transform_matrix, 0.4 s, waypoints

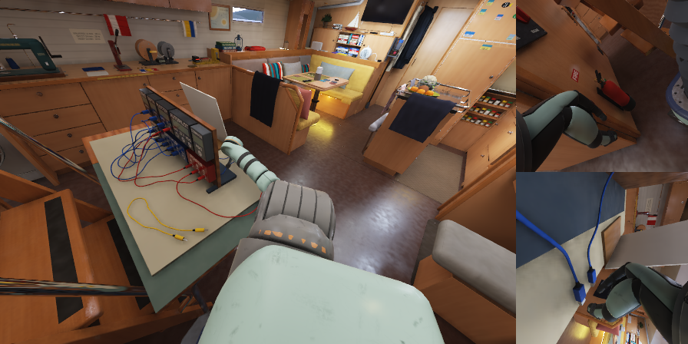R 340 -768 875, -34 -58 -74, 86 -51 0, 13, tips 12 21 104, 13 57 105, 6 36 62. L 130 338 538, 0 0 -100, -99 17 0, 13, tips 13 -21 105, 13 -57 105, 5 -37 62. Base. Head -72 40. Camera 61 -82 1416, 17 -73 -66, -95 -30 8
right matrix: 0.377 0.861 -0.341 0.340 0.641 -0.508 -0.575 -0.768 -0.669 -0.001 -0.744 0.875; gripper: 0.013; thumb: 0.012 0.021 0.104; index: 0.013 0.057 0.105; middle: 0.006 0.036 0.062
left matrix: -0.172 -0.985 0.001 0.130 -0.985 0.172 -0.002 0.338 0.002 -0.001 -1.000 0.538; gripper: 0.013; thumb: 0.013 -0.021 0.105; index: 0.013 -0.057 0.105; middle: 0.005 -0.037 0.062
base: 0.000 0.000 0.000
head: -1.264 0.703

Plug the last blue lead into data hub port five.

right matrix: 0.382 0.857 -0.346 0.342 0.639 -0.515 -0.571 -0.766 -0.668 -0.002 -0.744 0.842; index: 0.013 0.056 0.106; middle: 0.006 0.036 0.063
left matrix: -0.172 -0.985 0.001 0.130 -0.985 0.172 -0.002 0.338 0.002 -0.002 -1.000 0.538; middle: 0.005 -0.037 0.063
